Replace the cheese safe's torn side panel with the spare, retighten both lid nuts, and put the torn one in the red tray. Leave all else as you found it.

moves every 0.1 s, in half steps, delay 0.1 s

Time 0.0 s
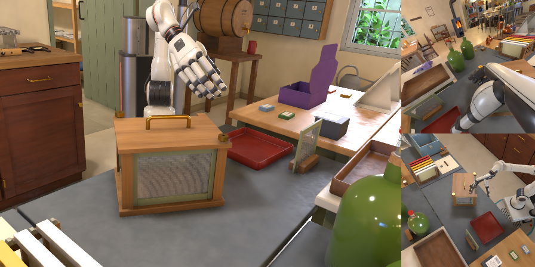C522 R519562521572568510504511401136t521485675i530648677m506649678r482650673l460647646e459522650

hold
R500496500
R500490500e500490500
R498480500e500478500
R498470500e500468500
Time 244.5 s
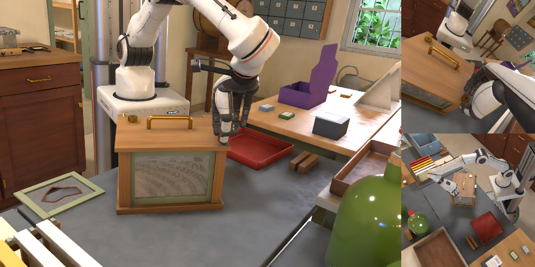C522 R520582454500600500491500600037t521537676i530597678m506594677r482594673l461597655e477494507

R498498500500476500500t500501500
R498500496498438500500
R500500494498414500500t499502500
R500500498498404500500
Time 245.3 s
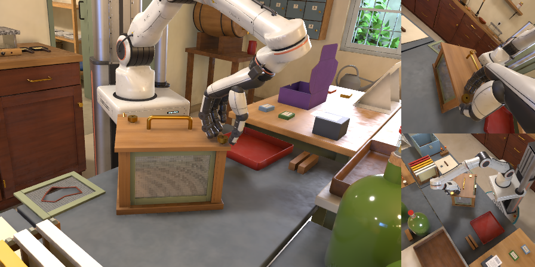C522 R521582453502600500413501549041t521535677i529598678m506598678r482599673l461602655e485491516

R498496502498396502500
R498494504498398500500
R500496504498398500500
R498496502498398500500
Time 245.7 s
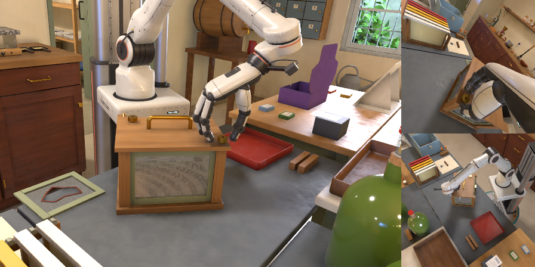C522 R521582453500600501404501474041t521535677i529598678m506598678r482599673l461602655e481479530

R498496502498400498500
R498494502496402498500
R496494502496402498500
R496496502498402496500
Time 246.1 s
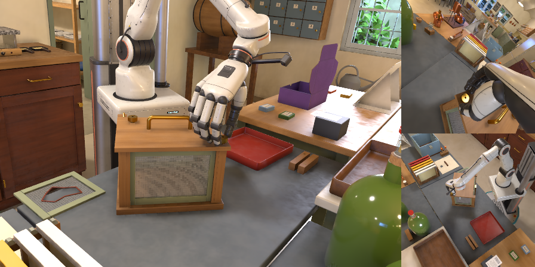C522 R521582453499600501449501414041t521535677i529598678m506598678r482599673l461602655e467468543

R496496502498410496500
R498494502498430496500
R498494502498446496500
R498496500498454496500
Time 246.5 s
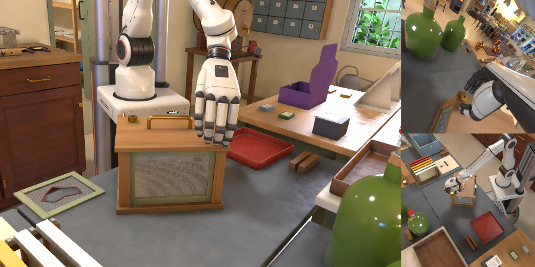C522 R521582454499600501512501401041t521535677i529598678m506598678r482599673l461602655e455463551

R496498500500462498500
R498496500500468498500
R498496500500472496500
R498496500500474496500
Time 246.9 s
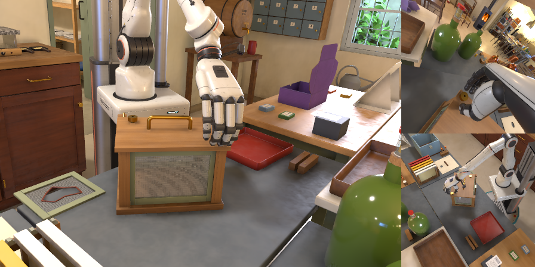C522 R521582454499600501542501409041t521535677i529598678m506598678r482599673l461602655e452463552

R498498500500474498500
R498498500500474498500
R498498500500474498500
R500496500500474498500
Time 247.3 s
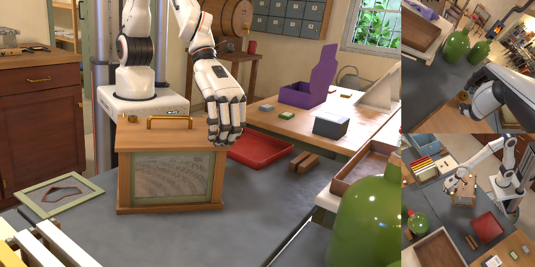C522 R521582454499600500559501419041t521535677i529598678m506598678r482599673l461602655e452463551

R500496500500472498500
R498496500500466496500
R498498500500462496500
R500498498500458498500
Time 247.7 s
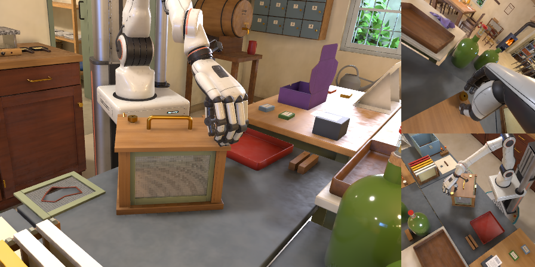C522 R521582454499600500576501435041t521535677i529598678m506598678r482599673l461602655e451463548

R500498498500448498500
R498498500500436498500
R496498500502430498500
R498500498502418498500
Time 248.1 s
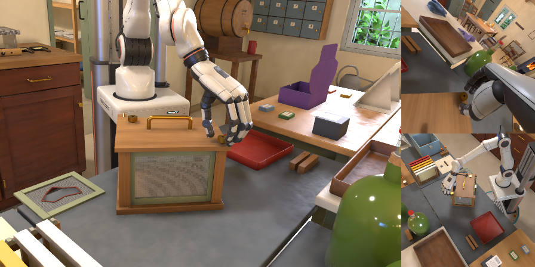C522 R521581453499600499595500469041t521535677i529598678m506598678r482599673l461602655e453466541

R498500498502408498500t500503500i500499500m500498500r500496500l500497500
R496500498502402498500t500504500i500497500m500497500l500496500
R496502500504400500500t500506500i500494500m500494500r500494500l500494500
R498504500504400502500t500510500i500490500m500490500r500490500l500490500
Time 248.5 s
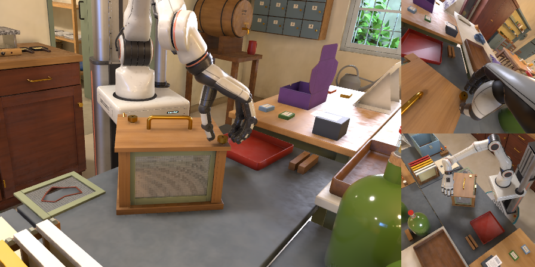C522 R520581453501600498593500537038t521537677i529597678m506596678r482596673l461599655e458474524

R500506500504408502500t500509500i500493500m500490500r500494500l500495500
R498504500504444502500t500501499i500500499m500502500r500498499l500499500
R496504500502482504500t500500499i500500499
Rt500506499i500493499m500500499r500501500l501500500
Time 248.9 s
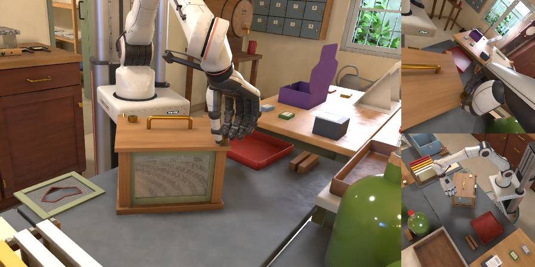C522 R521581453502600500553499585022t522546676i530593678m505587678r482589673l461592655e466485511

R496502500t501509498i500491499m500495499r500495500l500494500
Ri500491499r500494500l500494500
R496500500500506502500t500506498i500491498
R494500506500542502500
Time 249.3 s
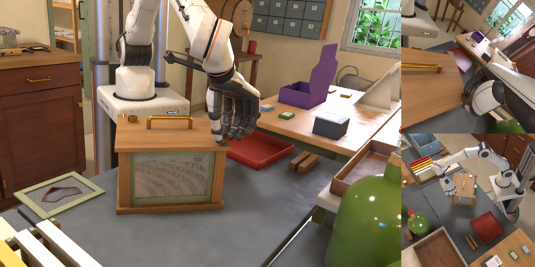C522 R521582453501600500553500585019t522550675i530593678m505588677r482586672l461588655e467486510

R493500510500582502500t501507498i499491498m500498500
R493500510500600500500t502509498
R494500508500604500500t504511497i499492498m501498500
R496500506498604500500t504513497i499491498m501497500l500499500
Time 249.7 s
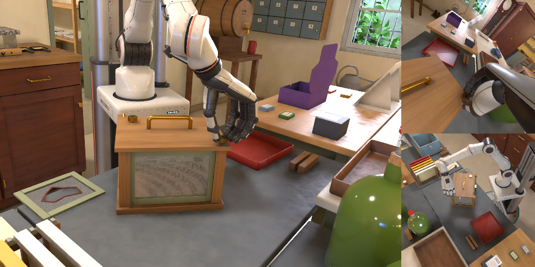C522 R520582454499600501587500549018t519549675i530591678m505587677r482584672l461587655e460477520

R496500506498598500500t505513496i499490497m500497499
R496500506498592500500
R498502506496580500500t504514495i499488496m500497498
R498502506496566502500
